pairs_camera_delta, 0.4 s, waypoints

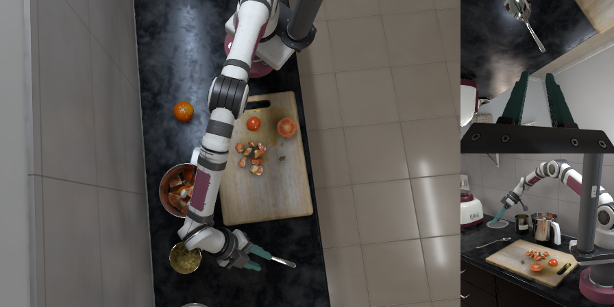R 77 265 925, 61 42 67, 67 -73 -14, 28. Camera 1077, 0 -15 -99

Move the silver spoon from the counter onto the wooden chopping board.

position x=-7 y=-2 z=+54 rotation rx=-6.7 ry=-18.7 rz=-20.9
